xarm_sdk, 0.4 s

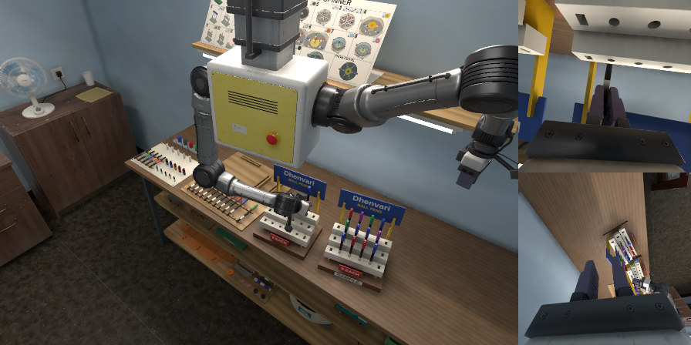R 130 -591 533, 0 0 -100, -94 33 0, 24. L 150 -109 193, 79 -22 -58, 27 96 0, 8. Base. Camera -807 -414 1171, 68 37 -63, 48 -88 -1
right.set_servo_cartesian([130.3, -590.6, 533.1, -179.9, 0.1, -109.1])
right.set_gripper_position(220)
left.set_servo_cartesian([149.9, -109.0, 192.9, 180.0, 54.8, 164.2])
left.set_gripper_position(74)
base.move(0.0, 0.0, 0.0)

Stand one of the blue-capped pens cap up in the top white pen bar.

right.set_servo_cartesian([130.0, -590.6, 533.0, -179.9, 0.1, -109.1])
left.set_servo_cartesian([150.4, -108.5, 189.4, 180.1, 54.7, 164.3])
left.set_gripper_position(50)
